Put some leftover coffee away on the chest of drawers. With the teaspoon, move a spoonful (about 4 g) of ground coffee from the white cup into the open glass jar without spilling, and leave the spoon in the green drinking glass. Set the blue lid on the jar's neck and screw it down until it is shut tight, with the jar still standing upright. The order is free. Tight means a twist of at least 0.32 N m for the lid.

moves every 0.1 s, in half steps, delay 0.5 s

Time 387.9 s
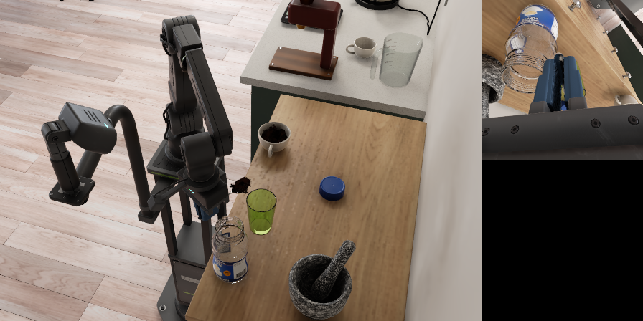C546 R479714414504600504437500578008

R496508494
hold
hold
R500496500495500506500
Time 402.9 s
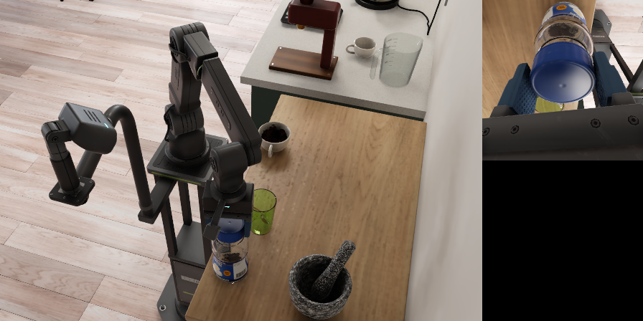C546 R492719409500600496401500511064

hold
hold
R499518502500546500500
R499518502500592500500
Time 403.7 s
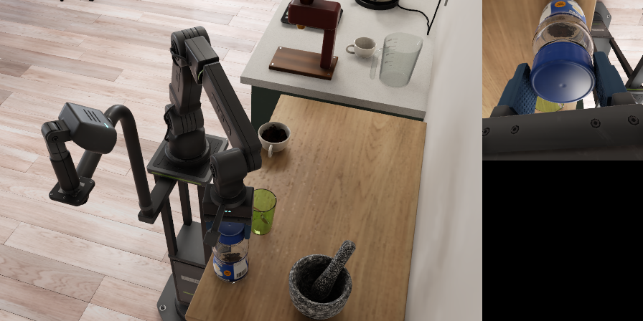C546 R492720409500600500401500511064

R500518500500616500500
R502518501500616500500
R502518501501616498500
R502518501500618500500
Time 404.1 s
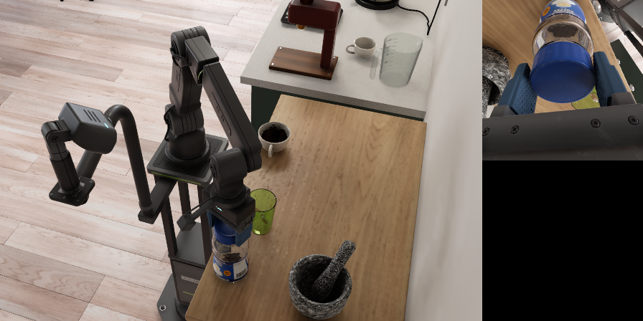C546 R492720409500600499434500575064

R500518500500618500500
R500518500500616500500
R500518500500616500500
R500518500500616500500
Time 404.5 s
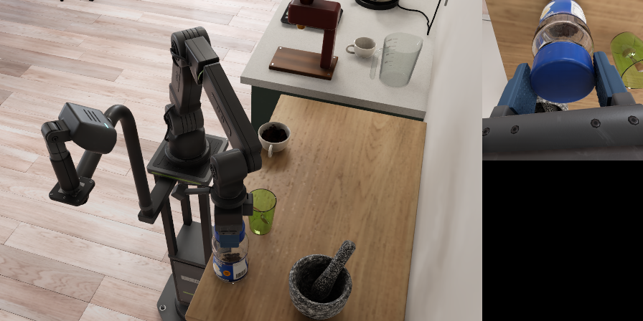C546 R492720409500600500510500599064

R500518500500616500500
R500518500500616500500
R500520500500616500500
R500520500500616500500
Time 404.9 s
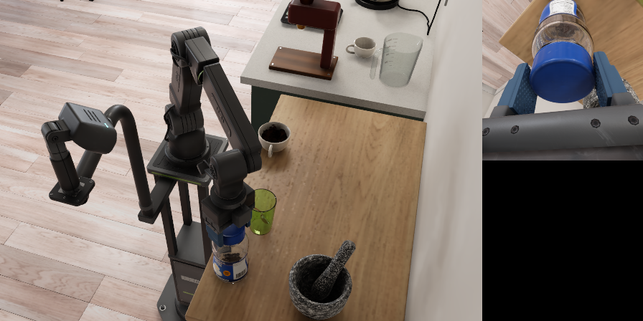C546 R492720409500600500581500559064

R499522502500616500500
R499522502500612500500
R499522502500592500500
R499522502500566500500
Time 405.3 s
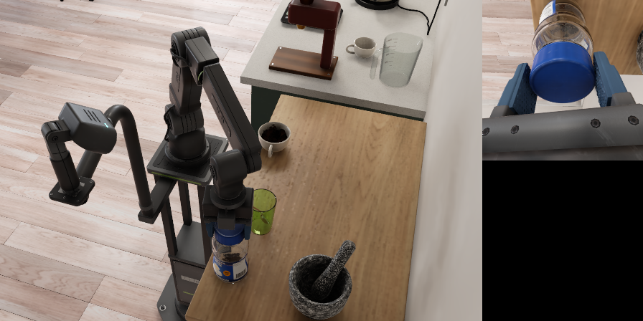C546 R492720409500600500598500480064

R499522502500536500500
hold
hold
hold
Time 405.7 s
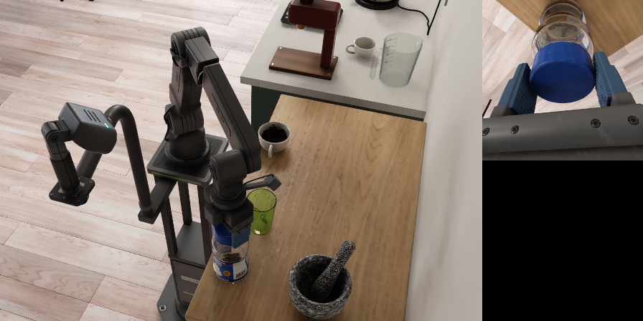C546 R492721409500600500552500414064

R499536502500548500500
R499546502500590500500
R500500500500484500500
R500500500500482500500
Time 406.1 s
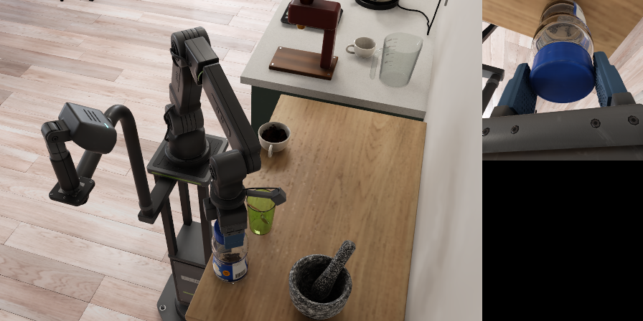C546 R492721409500600500524500403064

R500500500500482500500
hold
hold
R500500500500500500522
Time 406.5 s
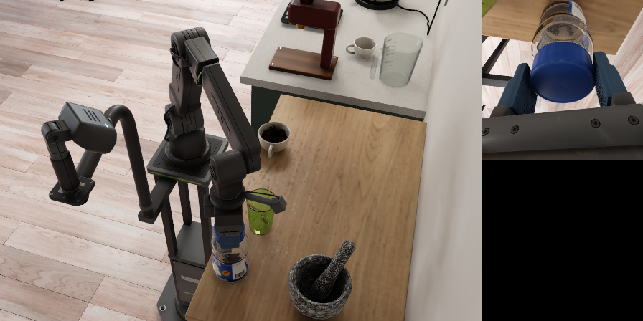C546 R492721409500600500497500400064

hold
R500502500
hold
hold
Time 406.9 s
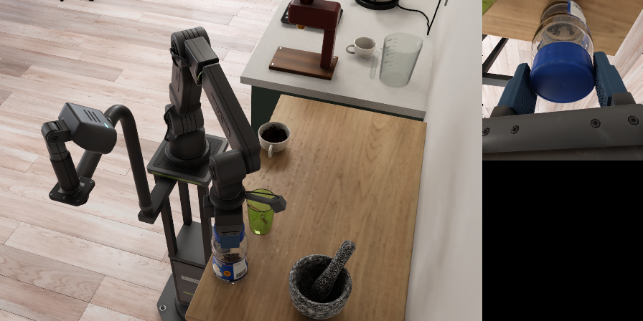C546 R492721409500600500505500400064

hold
hold
hold
R500486500
R500472500
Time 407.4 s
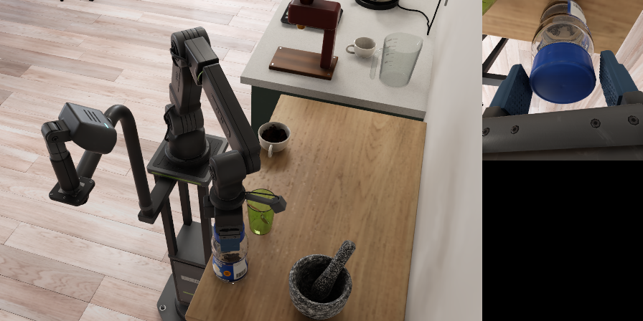C546 R492721409500600500505500400082

R500450500
R500434500
R500426500
R500428500
R500444500
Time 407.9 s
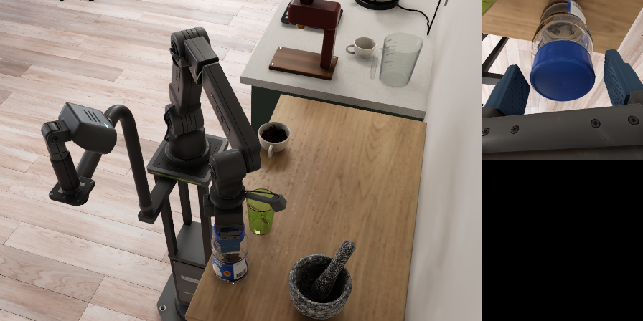C546 R492719409500600500505500400086

R500462500
R501482498
hold
hold
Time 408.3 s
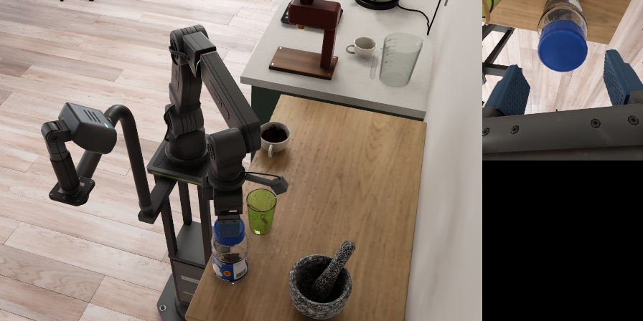C546 R492705409500600500505500400086

hold
hold
hold
hold
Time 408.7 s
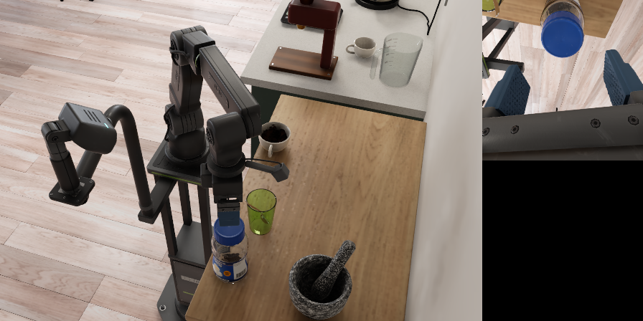C546 R492698409500600500505500400086

hold
hold
hold
hold
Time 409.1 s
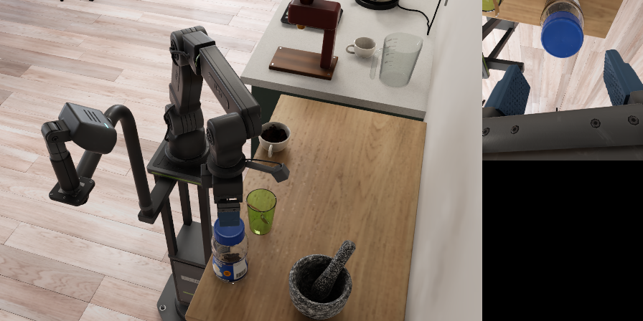C546 R492698409500600500505500400086

hold
hold
hold
hold
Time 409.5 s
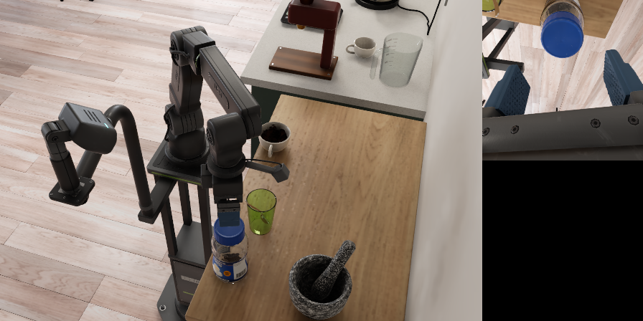C546 R492698409500600500505500400086

done
